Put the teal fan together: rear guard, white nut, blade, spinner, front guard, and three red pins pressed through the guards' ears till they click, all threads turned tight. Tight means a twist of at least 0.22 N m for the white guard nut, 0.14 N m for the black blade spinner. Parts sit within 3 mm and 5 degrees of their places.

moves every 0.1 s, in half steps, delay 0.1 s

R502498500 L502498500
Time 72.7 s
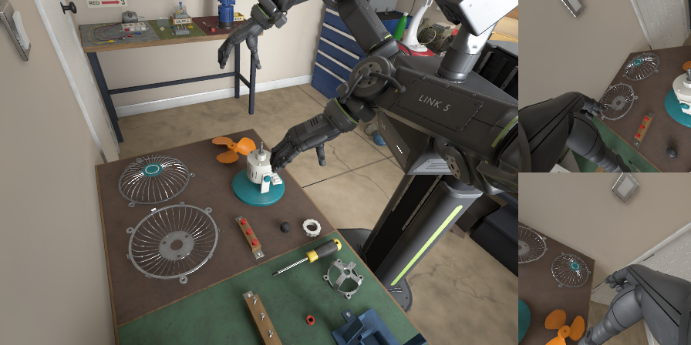C543 R495577441500600500400500494081t513490603i518589604m503590605r489590602l476588586e565536503 L529591360500600500600500506081t513510603i518411604m503410605r489410602l476412586e595544299

R502494500 L502494500
R502482500e498484500 L502482500e498482501
R502464500e498466500 L502464500e498464501
R504446501e498450500 L502446500e498448501
R504436501e499444498 L504434501e500444502
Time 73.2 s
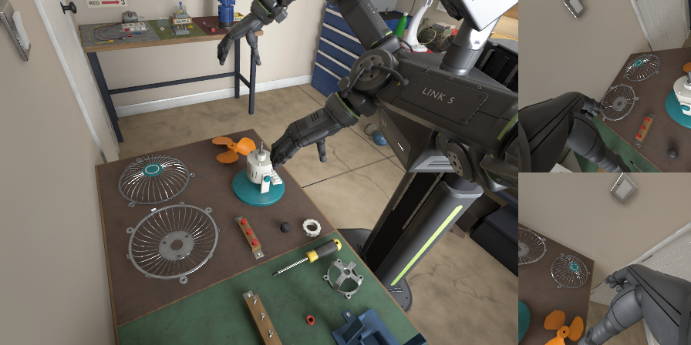C543 R495573441500600500400500494081t513490603i518589604m503590605r489590602l476588586e565534503 L529588360500600500600500506081t513510603i518411604m503410605r489410602l476412586e595542299

R504436501e499444498 L504434501e500444502
R502440500e499446498 L502440500e500444502
R502446500e499448498 L502446500e498446501
R502446500e499448498 L502448500e498448501
R502448500e498450500 L502448500e498448501
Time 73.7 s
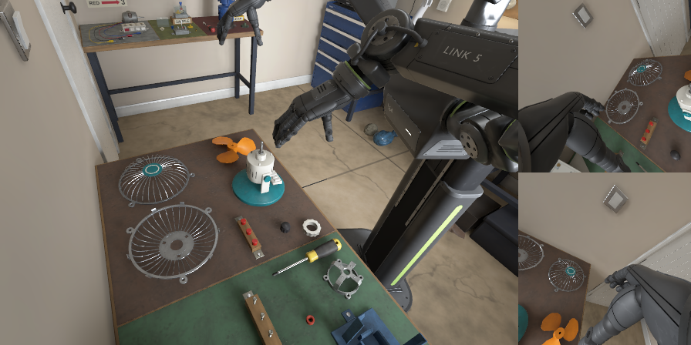C543 R495560441500600500400500494081t513490603i518589604m503590605r489590602l476588586e565522503 L529575360500600500600500506081t513510603i518411604m503410605r489410602l476412586e596530299

R502456500e498452501 L502458500e496450501
Re498464501 L504472501e496464501
hold
R501496502 L502496500
hold
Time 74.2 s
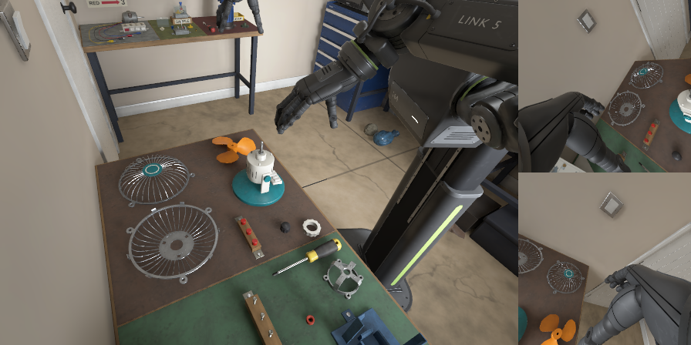C543 R495553441500600500400500494081t513490603i518589604m503590605r489590602l476588586e565513503 L529568360500600500600500506081t513510603i518411604m503410605r489410602l476412586e595521299

hold
R504498501
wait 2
Lr500504501
Li501500500m501500500r500524499l501513505
Li502500500r501551481l504539502
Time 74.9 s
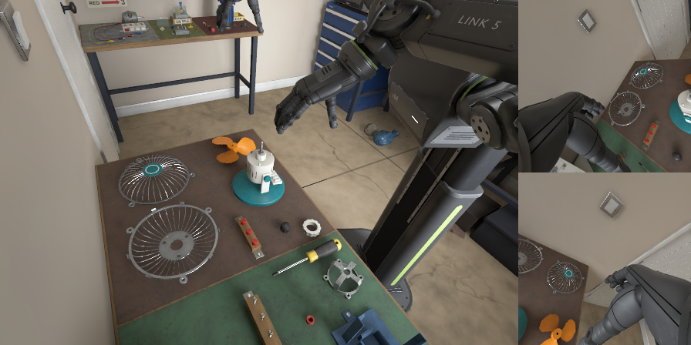C543 R495553441500600500400500494081t513490603i518589604m503590605r489590602l476588586e565513503 L529568360500600500600500506081t513510603i518411604m503410605r489411602l476412586e595521298

Lm502500500r502550459l506553481
Lr503529457l505539461
Ll502516465
Ll501501483
Lr500499497l500499494
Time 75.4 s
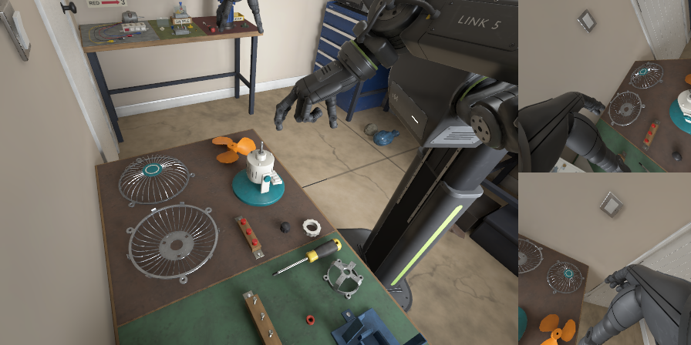C543 R495553441500600500400500494081t513490603i518589604m503590605r489590602l476588586e565513503 L529568360500600500600500506081t513510603i520411604m505410605r491467559l482468556e595521298

Lr500500498
Rr500496501 Lr500500499
Ri501500500m501500500r500476499l501487505
Ri502500500r501449481l504461502
Rm502500500r502451459l506447481
Rr503472456l505461461
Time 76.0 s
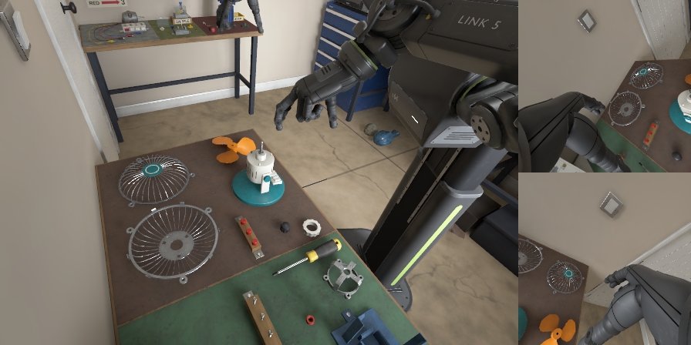C543 R495553441500600500400500494081t513490603i519589604m504590605r488562600l478571591e565513503 L529568360500600500600500506081t513511603i520411604m505410605r492467556l482467550e595521298

Rr502493472l503484465
Rr500500490l501499483
Rl500501494
Rr500500499 B501499502
B504494510
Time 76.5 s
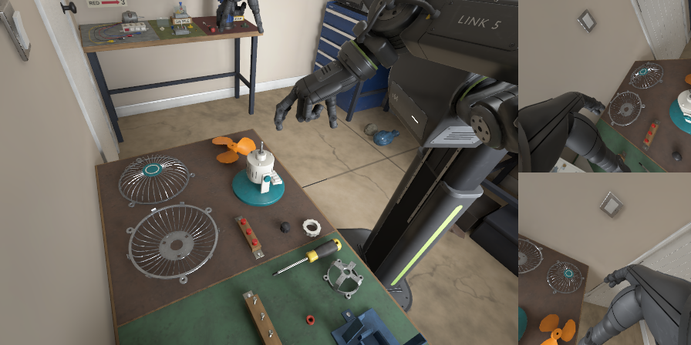C543 R495553441500600500400500494081t513489603i520589604m505590605r492534556l482532552e565513503 L529568360500600500600500506081t513511603i520411604m505410605r492467556l482467550e595521298

B509486523
B515477537
B521469549
B526463559
L499500506 B530458567
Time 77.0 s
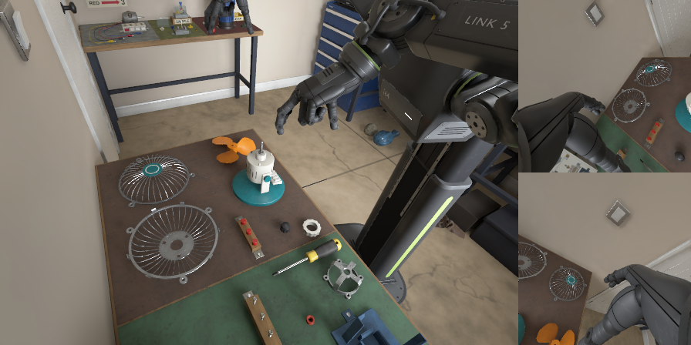C543 R487553435500600500401500484081t513489603i520589604m505590605r492534556l482533550e550513504 L528568357500600500599500516081t513511603i520411604m505410605r492467556l482467550e600520304

B533455573
B534453577
B534453577
B533454575
L504498501 B532457571
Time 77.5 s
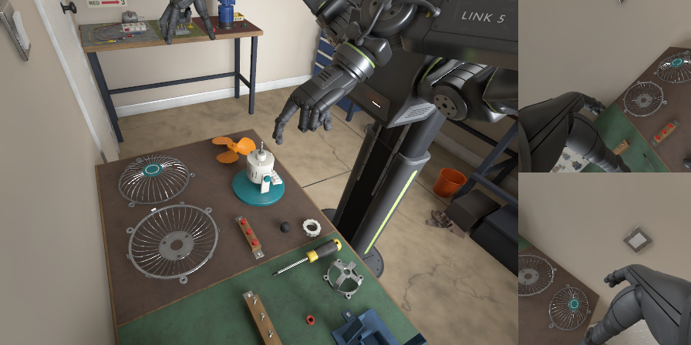C543 R465553417500600500409500458081t513489603i520589604m505590605r492534556l482533550e509513500 L526568353500600500591500542081t513511603i520411604m505410605r492467556l482467550e611521320

B528461564
B524466555
B519473544
B513481531
B507489517
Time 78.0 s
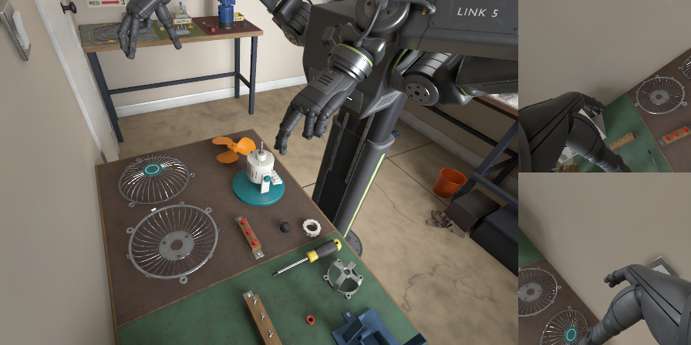C543 R452553398500600500421500439081t513489603i520589604m505590605r492534556l482533550e477512488 L526568349501600500579499561081t513511603i520411604m505410605r492467556l482467550e616521335

hold
hold
hold
hold
hold
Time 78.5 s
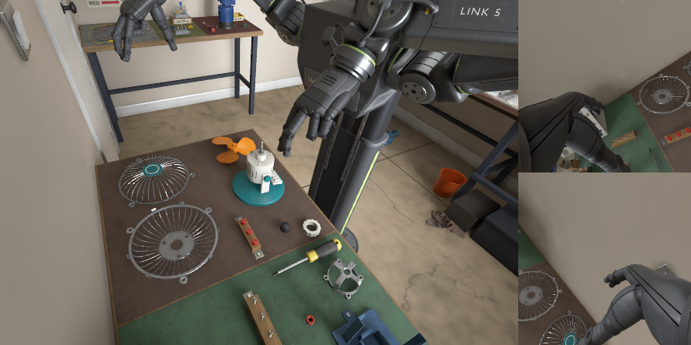C543 R452553395500600500422500437081t513489603i520589604m505590605r492534556l482533550e473512486 L527568348500600500577500563081t513511603i520411604m505410605r492467556l482467550e617521337

hold
hold
hold
hold
hold
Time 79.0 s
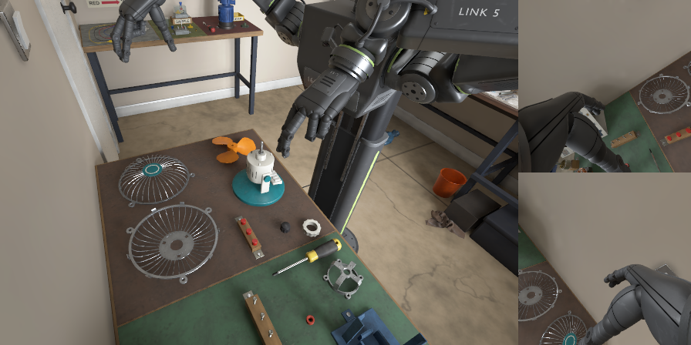C543 R452553395500600500422500437081t513489603i520589604m505590605r492534556l482533550e473513486 L527568348500600500577500563081t513511603i520411604m505410605r492467556l482467550e617521337

hold
R494526492t500502501i500495501m500498500 L480518499500498500500t500498501i500505501m500502500
R484556480500498500500t500507501i500492501m500492500 L458540496500494500500t500493501i500508501m500508500
R473592467500496500500t500510501m500489500 L429566488500490500500t500490501m500511500
R466616456500494500500t500507501i500495500m500495500e472542454 L409584486500486500500t500493500i500505500m500505500
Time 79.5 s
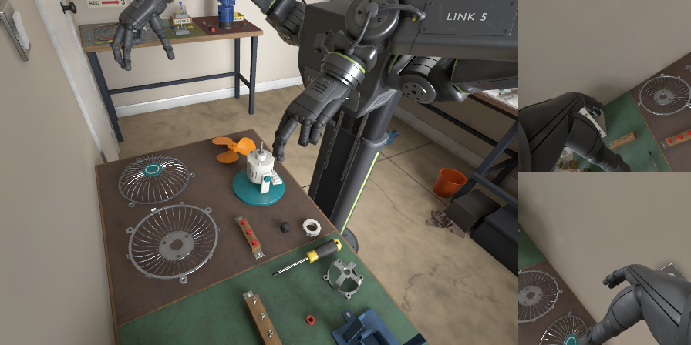C543 R450559393500600500423500437077t513494604i520582605m505585605r492534556l482533550e472514484 L523572348501600500576499565077t513506604i520418605m505415605r492467556l482467550e613520337

R463632452500492500500t500501500i500499500e472550446 L397596483500482500500t500499500i500501500
R463638452498492500500t500513501i500493501m500494500r500500499l500500499e473556442 L393600484500480502500t500487501i500508501m500506500r500500499l501500499e361524496
R466640454498490501500t500501500i500499500m500498500r500501500e473564442 L397606485500478502500t500499500i500501500m500502500l501500500e363550495
R469642459498490501500t500510501i500495501m500495500r500500499e475570442 L403610484499478504500e369562498
R472644462498490501500t500495499i500502499m500501500r500500501l501500500e472590448 L412618482499478504500e379570505
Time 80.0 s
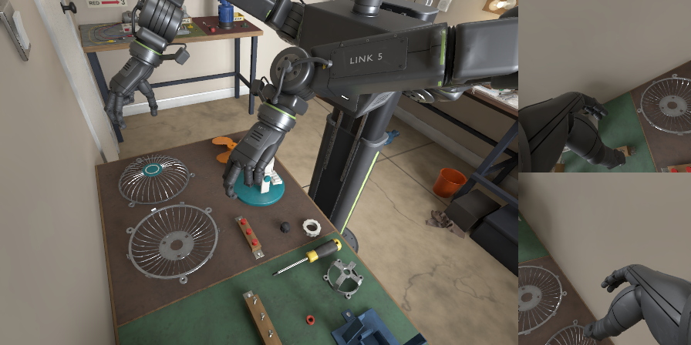C543 R442587382500600501427501432061t513504605i520577606m505578605r492534555l482533550e466524473 L500593343501600501566498575061t513496605i520423606m505422605r492467555l482467550e587522335

R476648465498492501500t500496499e475600451 L420624480497478503500t500502500e388574511
R477650469498494501500 L433630479498482501500e408596506
R480648472498494501500 L444634478498484501500e422608505
R483642477 L458634477500490502500e439608505
R488632481e499600461 L470626478
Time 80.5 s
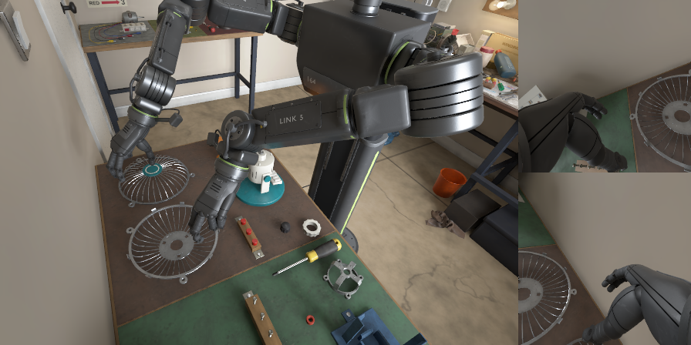C543 R436619375500600500431500428066t513500604i520578605m505578605r492534556l483533550e462543462 L485620339501600500555499583066t513500605i520421605m505421605r492467555l482467550e564540337

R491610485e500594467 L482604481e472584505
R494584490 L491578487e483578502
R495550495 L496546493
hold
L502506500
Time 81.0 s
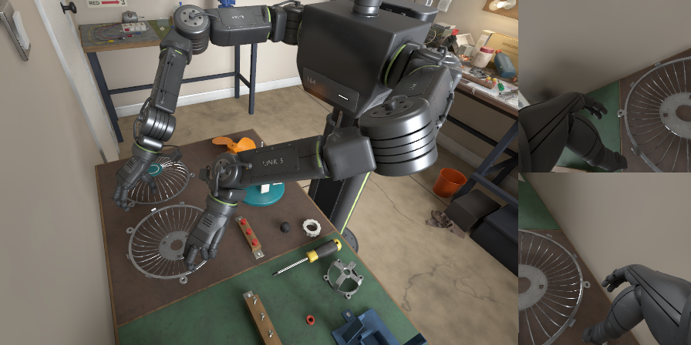C543 R434639372500600500431500428066t513500604i520578605m505578605r492534556l483533550e462560456 L481639335501600500554499584066t513500605i520421605m505421605r492467555l482467550e558557337

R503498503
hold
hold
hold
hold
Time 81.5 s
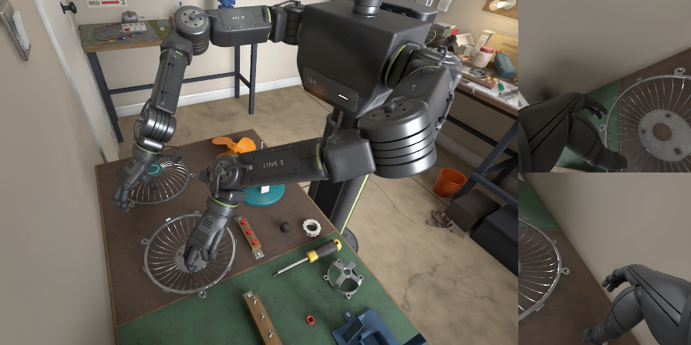C543 R434639372500600499431499428066t513500604i520578605m505578605r492534556l483533550e462561456 L481639335500600500554500584066t513500605i520421605m505421605r492467555l482467550e558558337

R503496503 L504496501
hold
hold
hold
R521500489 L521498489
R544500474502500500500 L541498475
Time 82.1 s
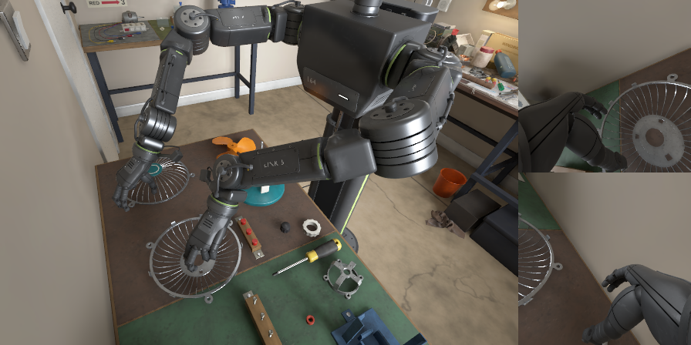C543 R434639372500600499431499428066t513500604i520578605m505578605r492534556l483533550e462560456 L481639335500600500554500584066t513500605i520421605m505421605r492467555l482467550e558557337

R566500459 L565498461
R576498453 L575500455
R570500458e521500458 L570500458500498500500
R558500467 L556500466e558510475
R534500480 L534500480
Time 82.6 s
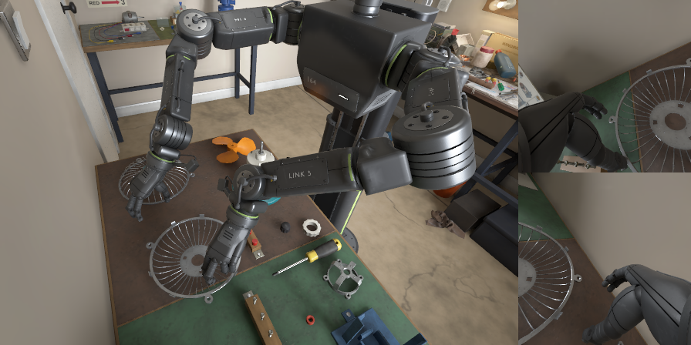C543 R446639364500600500431500428066t513500604i520578605m505578605r492534556l483533550e465561449 L493639328500600500554500584066t513500605i520421605m505421605r492467555l482467550e570556331

L516500492
R504498499
hold
hold
hold
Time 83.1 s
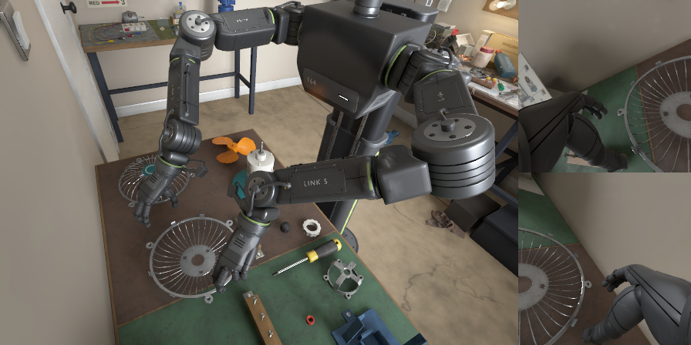C543 R450639361500600500431500428066t513500604i520578605m505578605r492534556l483533550e467561446 L497639325500600500554500584066t513500605i520421605m505421605r492467555l482467550e575558329

R501520504 L501520502
R499542506 L502542500
R499562506500500498500 L502560500
R499564504 L502564500
R501556502 L501556502
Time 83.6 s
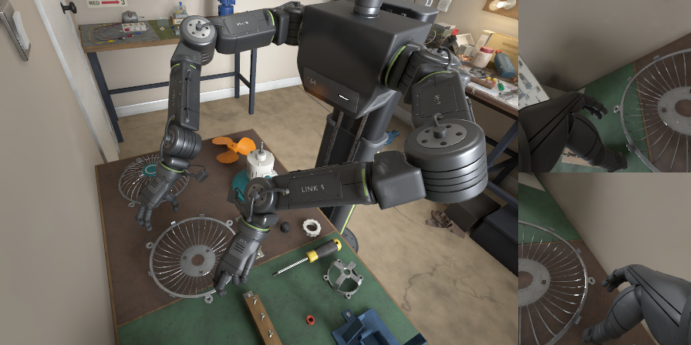C543 R450645362500600501431500428066t513500604i520578605m505578605r492534556l483533550e467565446 L497645325500600500554500584066t513500605i520421605m505421605r492467555l482467550e573561329

R503544503 L501544502
R503530503 L503530503
R501522502 L501522502e490512506
R504512499 L497512505e486506507
R509506496e507518498 L491504510
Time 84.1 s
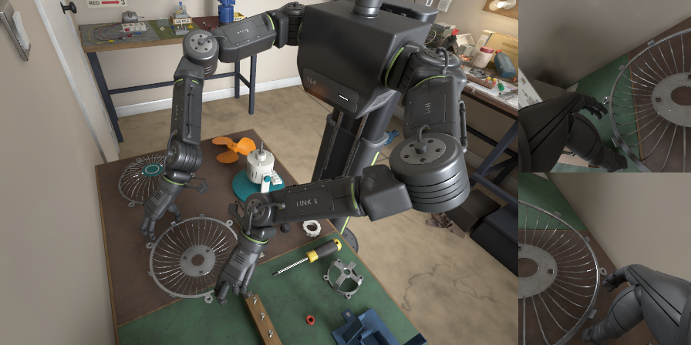C543 R450654362501600501431501428066t513500604i520578605m505578605r492534556l483533550e469572444 L497654325500600500553500584066t513500605i520421605m505421605r492467555l482467550e572568331

R519500490 L486500515
R522498487 L483498518
R517498490 L486498515
R512498495
R509498498498498500500 L494498507500502502500
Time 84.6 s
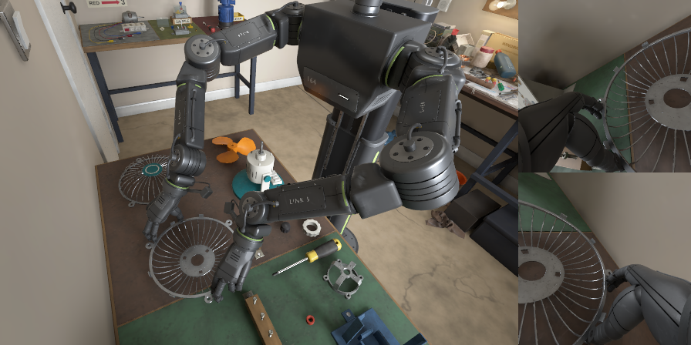C543 R453655360500600501431501428066t509500604i519579605m505578605r492534556l483533550e470574443 L495655327500600500553500585066t509500604i519421605m505421605r492467555l482467550e569568332

Rt506500501i502499501 Lt506500500i502501500
Rt507500501i503499501 Lt507500500i503501500
Rt508500501 Lt508500500
R507492498t508500501 L497490505t509500500i504502500
R507480498t507501501m500499500 L496480507
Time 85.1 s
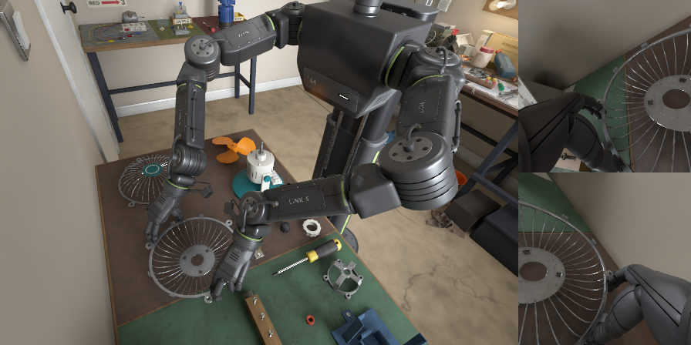C543 R453655360500600500431500427067t509499604i518580605m505578605r492534556l483533550e470574443 L494655327500600500554500584066t509500604i518421605m505421605r492467555l482467550e568568332

R507458498t505509501i502495501m500496500r500500498l500500499 L496458507t510500501i504502501
R509430498t504519500i501491501m500491499l500500498 L496430507
R508406500t505530498i501485501m500487499r500500497 L496404507t510500501e513444491
R508386500t506524498i501485500m500491499l500500498 L496384507
R509378504t507510500i502490500m500499500r500500498l501500498e485424519 L497376514t510499500e507454496
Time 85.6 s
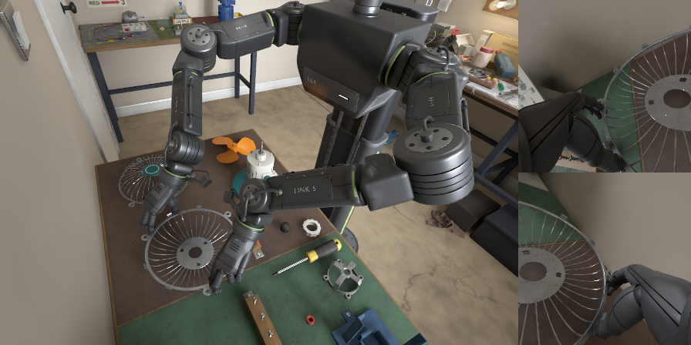C543 R452643360500600500431500428045t506514605i517577606m505568605r492534553l482533548e468568446 L494643327500600500554501584068t511501604i519421606m505421605r492467555l482467550e571563330

R509374513t507508498i502486499m500495499r500500498e485420525 L494374523t506497501i502501500m500501500e513430499
R509376529500500500500t506503499i503488500m500496500r500500498l500500498 L493376537t502490501i501504500m500505500l500500499e507428504
R511382548500502500500t506501500i503491500m500498500r500500498l500500498 L491382553500504500500t502482501i501508501m500509500r500500497l500500498e498428510
R509394570500504498500i503491500m500500501r500500498 L490394572500506500500t503481500i501509501e490440514
R510410591500504498500t505502501r500501499l500501499 L490410590500510498500t505488501i502508501m500503500l501500498e479446519
